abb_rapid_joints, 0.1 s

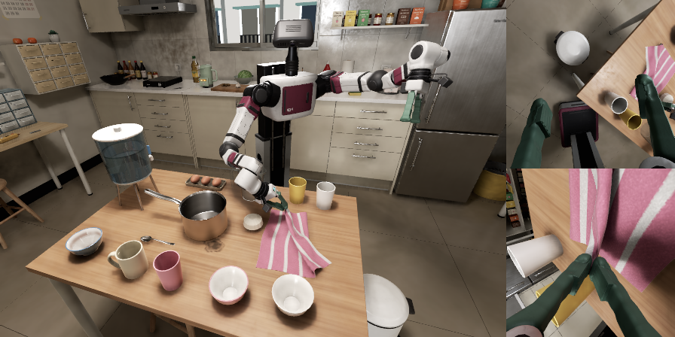R joints 13 42 92 84 -86 -132, 443 -297 61, 18 68 -71, -57 -52 -64, 1. L joints 92 22 33 -147 109 -152, 617 96 400, 23 -24 -94, 22 -93 29, 100. Torso joints 727. Camera 1087 -750 687, -77 39 -50, 47 88 -3
T_ROB_R: MoveAbsJ [12.5,41.6,91.9,83.9,-86.0,-132.0], vmax, fine, tool0;
T_ROB_R: g_MoveTo 1.0;
T_ROB_L: MoveAbsJ [92.1,21.6,32.8,-146.8,108.7,-152.0], vmax, fine, tool0;
T_ROB_L: g_MoveTo 100.0;
Set_torso [727.2];

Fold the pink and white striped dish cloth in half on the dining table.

T_ROB_R: MoveAbsJ [12.2,41.7,91.7,84.4,-86.2,-132.8], vmax, fine, tool0;
T_ROB_R: g_MoveTo 0.0;
T_ROB_L: MoveAbsJ [92.2,21.6,32.5,-146.9,108.6,-152.1], vmax, fine, tool0;
